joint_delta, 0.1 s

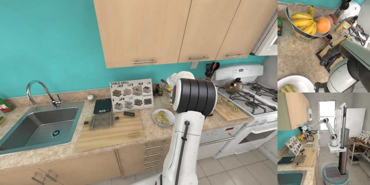R joints 30 22 96 -46 47 51, 599 -378 160, -1 6 -100, 32 -94 -6, 56, tips 21 27 177, 33 105 178, 9 105 178, -14 57 94, -30 56 84. Torso joints 587. Base. Camera 26 130 760, 78 -23 -58, -29 -96 0

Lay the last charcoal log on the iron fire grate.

R458477546498471514499t501500500i500500500m500500500r500501499l500499501 B500500500
